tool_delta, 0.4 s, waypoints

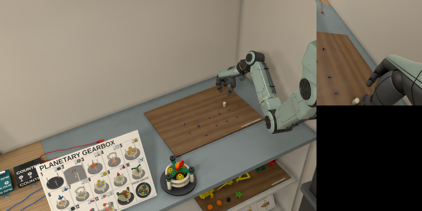R 260 1154 1482, -5 100 2, -82 -5 57, 12, tips 20 34 149, 21 78 151, 8 52 89, -14 48 80. Base. Camera 1271, -5 64 77, 100 8 0

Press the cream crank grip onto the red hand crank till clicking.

R490499557500499500501t500499500i500500500m500500500r500500500 B500500500
